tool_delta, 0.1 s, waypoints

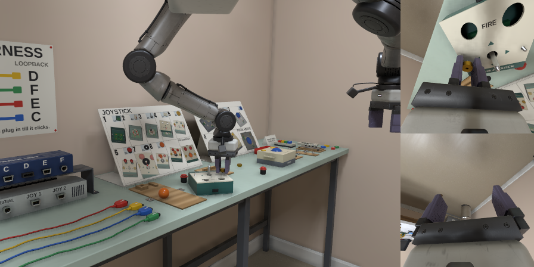R 538 114 939, 0 100 0, -5 0 100, 94. L 83 294 1117, 2 100 6, -96 0 28, 20. Base. Camera 362, 0 15 99, 100 -1 0

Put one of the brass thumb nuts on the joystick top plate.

R500500500 L501502502499501500494 B500500500
